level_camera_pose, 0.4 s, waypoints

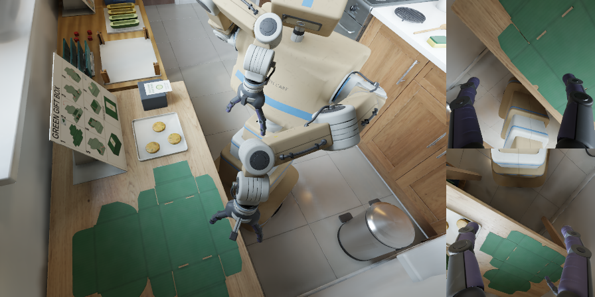R 121 620 549, 0 100 0, 76 0 -65, 126, tips 0 -74 146, 0 74 147. L 92 731 217, -4 99 -12, -94 0 34, 126, tips 0 75 146, 0 -74 147. Base. Camera 1608, 6 82 57, 100 -7 0
R530655387500600500576500435126t500500500i500500500 L523683304496599488406500534126t500500500i500500500 B500500500

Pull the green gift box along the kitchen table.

R525658383499600495582498443108t500512500i500488500 L523684304496599488406500534108t500488500i500512500
